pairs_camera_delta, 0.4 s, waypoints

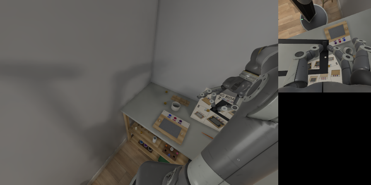R 434 75 546, -31 79 53, -51 -61 61, 10, tips 0 -16 175, 30 94 176, 0 17 179, -30 94 176. Base. Camera 807, 0 -73 -68

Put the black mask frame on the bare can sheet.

position x=-137 y=-33 z=+36 rotation rx=-0.2 ry=-8.6 rz=-7.8 grip=-10 thumb thumb_x=+0 thumb_y=+19 thumb_z=-9 middle middle_x=+0 middle_y=-33 middle_z=-17 | base forward=+0 left=+0 turn_left=+0.0
